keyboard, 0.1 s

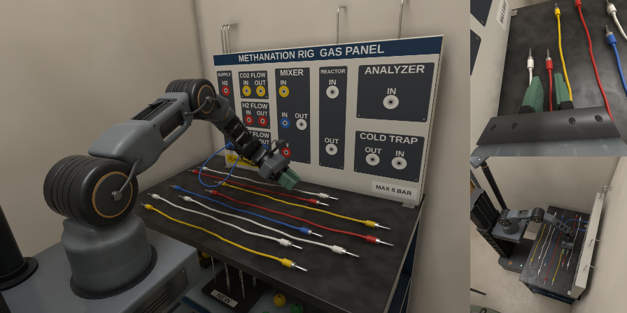R 144 424 850, 68 53 -50, -59 1 -81, 22. Base. Camera 485, -3 35 94, 100 10 0

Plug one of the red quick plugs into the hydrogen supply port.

> d2 f1 s3 e1
